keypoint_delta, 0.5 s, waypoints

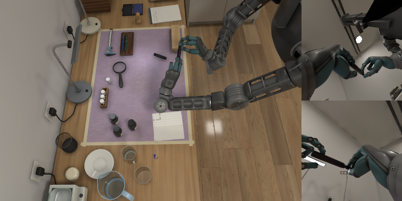R 88 988 837, -98 0 18, 4 -98 21, 8, tips 15 34 124, 23 54 126, 7 58 124, -10 43 56. L 61 990 731, 21 0 98, -28 96 6, 26, tips 15 -26 125, 24 -67 126, 6 -66 125, -10 -41 63. Base. Camera 1243, -6 88 47, 100 7 0

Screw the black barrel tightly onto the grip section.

R500500500501493501501508498t504514496i498491497m499496498r500500500 L500500498525511495472491507t500504500i500494500m500494501r500501503
